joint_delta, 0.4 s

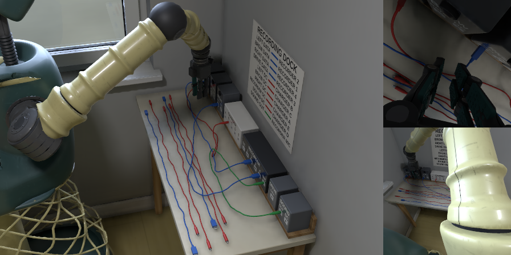R joints 125 -2 42 86 -42 -54 45, 764 136 863, 0 0 -100, 19 -98 0, 21. Torso joints 534. Base. Camera 76 -1419 1904, 31 75 -59, 92 -38 0

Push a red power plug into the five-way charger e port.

R481497547499460478373500 B500500500
